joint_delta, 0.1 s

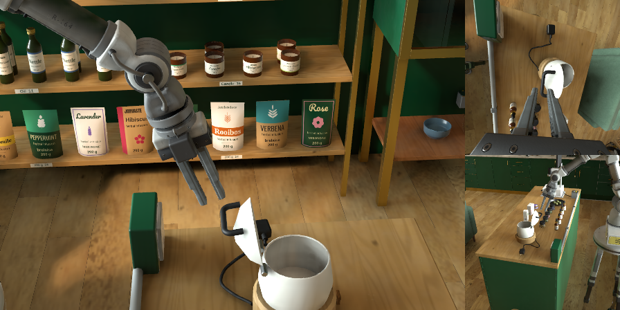R joints -17 17 -13 111 3 33 93, 525 50 272, 34 0 -94, 94 1 34, 19. Torso joints 428. Camera 507 -811 910, 5 83 -55, 100 -7 -1

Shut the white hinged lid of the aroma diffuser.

R498508498501498490506500
